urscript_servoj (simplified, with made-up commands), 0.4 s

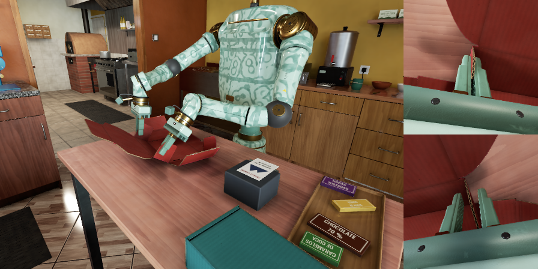R joints 61 14 -68 65 80 -98 -106, 554 -99 59, 12 1 -99, 4 -100 0, 23. L joints 31 21 -51 96 24 -85 81, 537 128 57, 66 3 -75, 5 -100 0, 2. Torso joints 385. Base. Camera 788 832 414, -47 -80 -37, -86 50 2
right: servoj([1.0597, 0.2423, -1.1911, 1.1386, 1.3981, -1.7037, -1.8505])
right: rq_move(202)
left: servoj([0.5418, 0.3621, -0.8896, 1.6679, 0.4177, -1.4781, 1.4073])
left: rq_move(250)
set_torso([0.385])
set_base([0.000, 0.000, 0.0000])

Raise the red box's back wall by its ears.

right: servoj([1.0522, 0.2594, -1.1914, 1.1680, 1.4016, -1.7112, -1.8302])
right: rq_move(255)
left: servoj([0.5399, 0.3624, -0.9097, 1.6711, 0.3849, -1.4556, 1.4174])
left: rq_move(255)
set_base([0.000, 0.000, 0.0004])
